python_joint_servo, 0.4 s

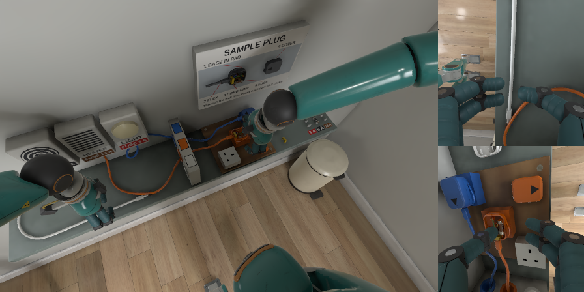R joints 116 52 -117 110 85 -50 -97, 484 -135 75, 29 0 -96, -96 2 -29, 38, tips 0 -27 147, 12 28 147, -12 28 147. L joints 107 74 -118 108 -79 56 51, 429 303 42, 0 0 -100, 100 8 0, 15, tips 0 17 130, 12 -16 131, -12 -15 131. Torso joints 481. Base. Camera 212 94 633, 43 -21 -88, -35 -93 5
right.servo_j([2.029, 0.907, -2.036, 1.921, 1.481, -0.869, -1.686])
right.gripper.move(0.038)
right.move_thumb(0.000, -0.027, 0.147)
right.move_index(0.012, 0.028, 0.147)
right.move_middle(-0.012, 0.028, 0.147)
left.servo_j([1.865, 1.293, -2.053, 1.881, -1.378, 0.985, 0.895])
left.gripper.move(0.015)
left.move_thumb(0.000, 0.017, 0.130)
left.move_index(0.012, -0.016, 0.131)
left.move_middle(-0.012, -0.015, 0.131)
torso.move(0.481)
base.move(0.000, 0.000, 0.000)

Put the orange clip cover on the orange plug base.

right.servo_j([2.018, 0.896, -2.037, 1.880, 1.566, -0.903, -1.481])
right.gripper.move(0.048)
right.move_thumb(0.000, -0.033, 0.146)
right.move_index(0.012, 0.032, 0.146)
right.move_middle(-0.012, 0.032, 0.147)
left.servo_j([1.855, 1.286, -2.055, 1.874, -1.375, 0.981, 0.892])
left.gripper.move(0.016)
left.move_middle(-0.012, -0.016, 0.131)
torso.move(0.482)
